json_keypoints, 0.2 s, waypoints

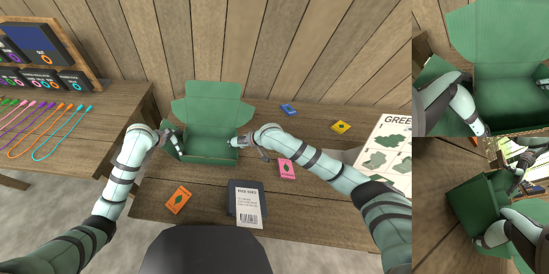R 508 -134 22, 41 -4 -91, 10 99 0, 4, tips 12 31 104, 17 47 105, 3 48 105. L 485 89 75, -9 -69 -72, -96 -14 25, 81, tips -3 24 94, 12 -115 87, 3 -111 99. Base. Head 0 44. Camera 150 0 557, 61 0 -79, 0 -100 0
{"right": {"points": [458.5, -129.2, 131.1, 506.6, -146.1, 21.8, 509.1, -122.0, 21.8], "thumb": [11.7, 30.7, 104.2], "index": [16.9, 47.0, 105.3], "middle": [3.4, 47.9, 104.6]}, "left": {"points": [496.2, 172.2, 161.2, 437.3, 82.3, 87.9, 533.6, 96.4, 62.3], "thumb": [-3.0, 23.7, 94.1], "index": [12.0, -114.8, 87.1], "middle": [2.5, -110.7, 98.8]}, "base": [0.0, 0.0, 0.000], "head": [0.001, 0.766]}

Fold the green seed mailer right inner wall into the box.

{"right": {"points": [459.6, -129.3, 125.7, 507.2, -144.4, 16.2, 509.3, -124.5, 16.2], "thumb": [17.7, 46.7, 98.2], "index": [16.9, 38.0, 102.3], "middle": [3.6, 44.5, 103.3]}, "left": {"points": [496.9, 172.1, 163.5, 437.4, 82.1, 90.8, 533.5, 96.2, 64.3], "thumb": [-3.3, 23.1, 94.0], "index": [7.6, -114.4, 85.4], "middle": [3.7, -111.0, 99.2]}}
